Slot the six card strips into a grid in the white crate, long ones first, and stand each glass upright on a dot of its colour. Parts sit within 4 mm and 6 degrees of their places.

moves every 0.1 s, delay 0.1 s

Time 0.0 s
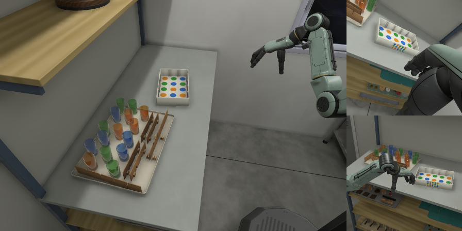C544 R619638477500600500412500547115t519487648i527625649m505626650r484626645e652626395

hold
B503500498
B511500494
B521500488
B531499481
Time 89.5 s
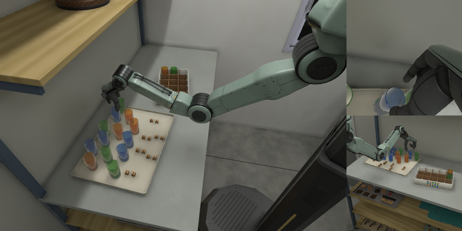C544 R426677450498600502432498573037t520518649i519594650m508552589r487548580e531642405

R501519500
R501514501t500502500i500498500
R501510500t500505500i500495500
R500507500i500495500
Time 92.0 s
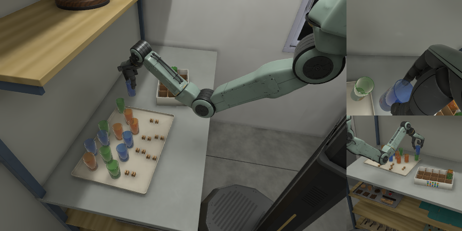C544 R449659475498600502446497584026t520525649i519586650m508554576r487551568e538645416

R536500539500506499500
R536500539500506500500
R536500538500506500500
R536499538500506499500
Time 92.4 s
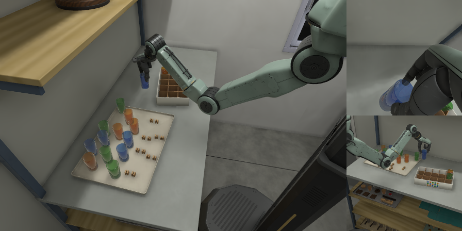C544 R466659492499600502455498589026t520525649i519586650m508554576r487552568e545647424

R536499539500506499500
R535500539500506500500
R536500539501507500500
R536499538501507500500
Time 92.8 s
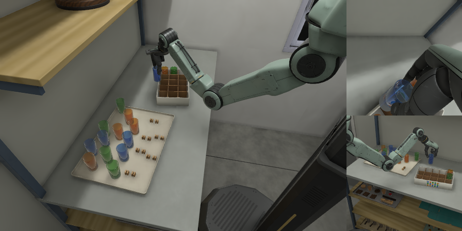C544 R482659509499600502463498593026t520525649i519586650m508554576r487552568e551647432

R535499538500506500500
R535500538500506500500
R536500538501506499500
R536500539501506499500
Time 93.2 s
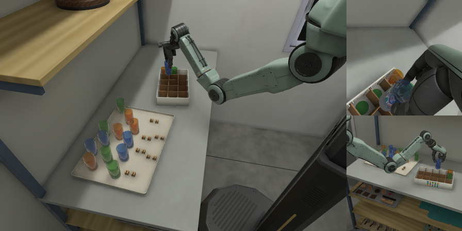C544 R498659527499600502472498596026t520525649i519586650m508554576r487552568e558645440

R536501539500506500500
R535503537500506500500
R528507530501506500500
R519510521501504500500
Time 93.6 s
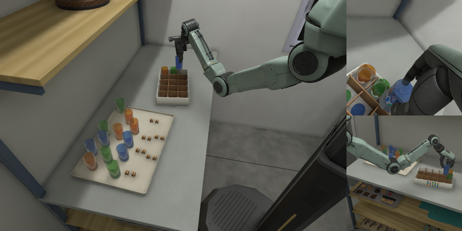C544 R514660544500600501481499598026t520525649i519586650m508554576r487552568e564642448

R510507510501502500500
hold
hold
hold
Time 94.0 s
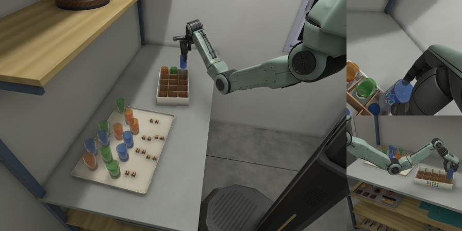C544 R520663550500600502485498599026t520525649i519586650m508554576r487552568e566641450

R499513500500500499500
R499527500499501498500
R499535500
R499535500500500499500
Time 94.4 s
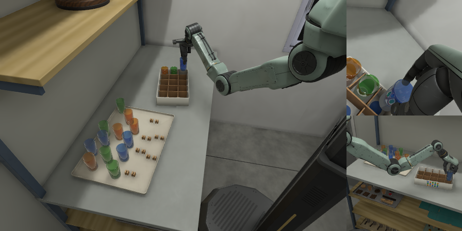C544 R519669550501600501486499599026t520525649i519586650m508554576r487552568e566642449

R500532499
R500526499
R500517500
R500509500
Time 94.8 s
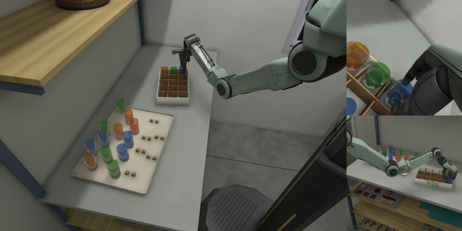C544 R519683550502600501486499599026t520525649i519586650m508554576r487552568e568645446

hold
hold
Rt500507499i501494499
Rt500499500i500499500
R500500499i500501500
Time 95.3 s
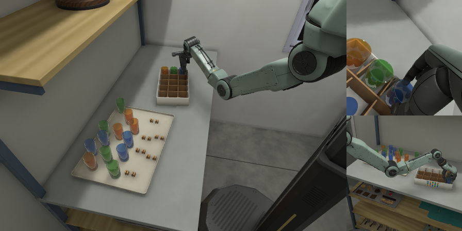C544 R519685550502600502486499599027t520525649i519586650m508554576r487552568e568646446

hold
Rt500500499i500501500
Rt500499500i500502500
Rt500495500i500506500m500500501r500500501
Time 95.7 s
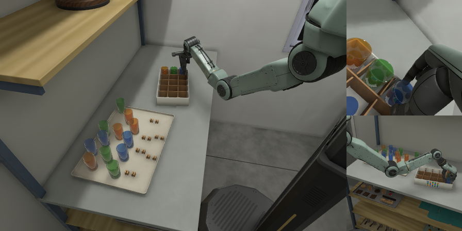C544 R519685550502600502486499599029t520522649i519587650m508554576r487552568e568646446

Rt500493500i500509500m500499506r500498505
Rt500495500i500509500m500499507r500497508
R498492499t500499500i500504500m500500507r500497508
R495479496500499500500i500499500m500500507r500499506
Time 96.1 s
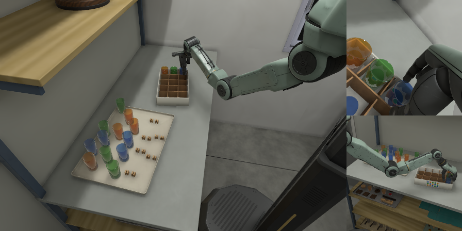C544 R519685550502600501486499599039t520517648i519595650m508553581r487550572e568646446

R484476485500496500500m500499506r500500504
R470484472500494500500t500501500m500499505r500500503
R462492464500494500500
R459497462500494500500
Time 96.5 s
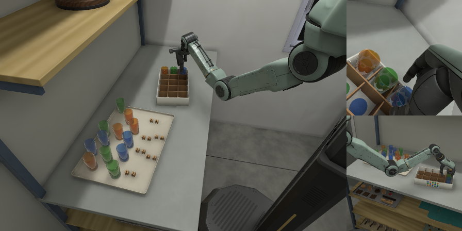C544 R512677543502600502481499598037t520517649i519594650m508552588r487549579e565646444

R459499463500493501500
R460499463499493501500
R461500463499493500500
R460500463500493500500
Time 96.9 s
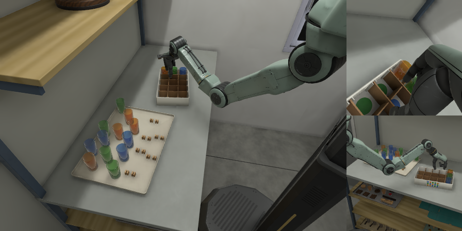C544 R493676526501600502471498596037t520518649i519594650m508552589r487548580e558649435

R459500463500493501500
R459500463499493501500
R460500463499493500500
R460499463500493501500
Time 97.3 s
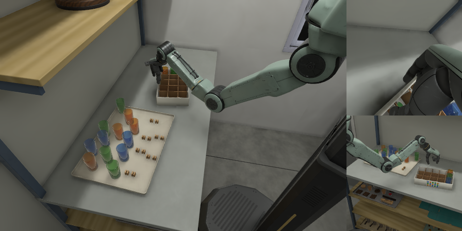C544 R475676509500600502461498592037t520518649i519594650m508552589r487548580e552649429

R460500462500493501500
R460501462500493500500
R460500463500493501500
R460499464499494501500
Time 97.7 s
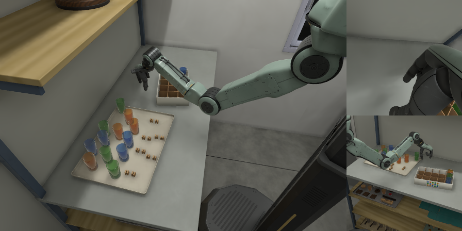C544 R457676493500600502451498587037t520518649i519594650m508552589r487548580e544647422

R461499463499494501500
R460499463500493501500
R464501467500493501500
R471502473500495501500
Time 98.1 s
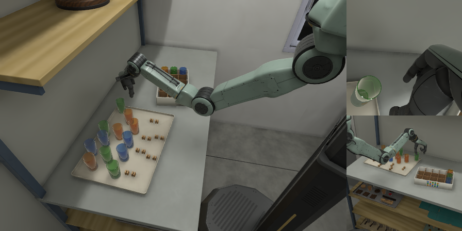C544 R439676476499600502443498582037t520518649i519594650m508552589r487548580e535642416

R482502483500497501500
R493500494
hold
hold
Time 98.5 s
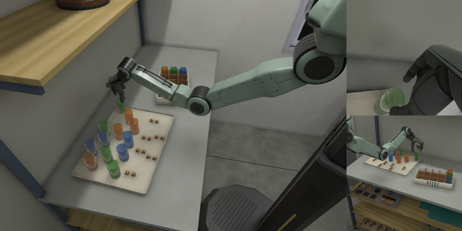C544 R430677468499600502438497579037t520518649i519594650m508552589r487548580e531639413

R501502500
R501509499
R501517499
R501518500
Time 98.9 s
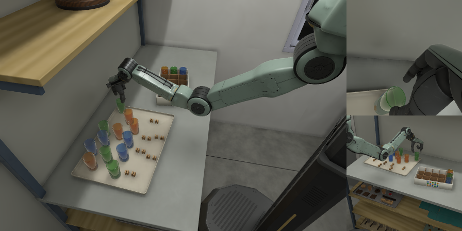C544 R430678468498600502438497579037t520518649i519594650m508552589r487548580e531640413

R500514501t500501500i500498500
R500510500t500504500i500495500
R501507500i500495500
Rt500504500i500495500
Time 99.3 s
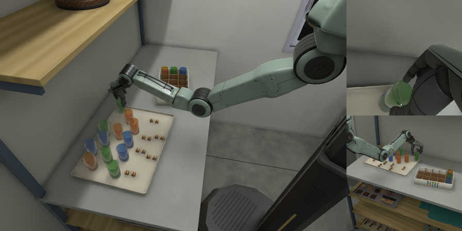C544 R430685468498600502438498579035t520519649i519593650m508552589r487548580e532641413

Rt500504500i500495500
Ri500495500
Rt500504500i500495500
Rt500501500i500497500
Rt501506499i501493499m500500498r500500498
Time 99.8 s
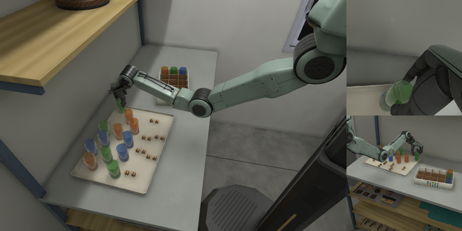C544 R431686468498600502438497579027t519523649i519587650m508552589r487548580e532641413

Rt501511498i502489497m500500496r500500496
Rt501513498i502488497
R500497500t500514498i501487497m500500496r500500496
R500484500i501487498m500500496r500500497
R502469502m500500496r500500497
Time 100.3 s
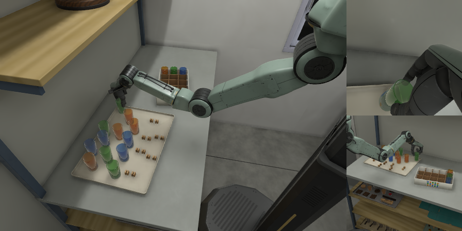C544 R431686468498600502438497579026t520524649i520585650m508553585r487549575e532641413

R510461512t501513498m500500496r500501497
R520461523
R528469533m500500496r500501497
R533480539
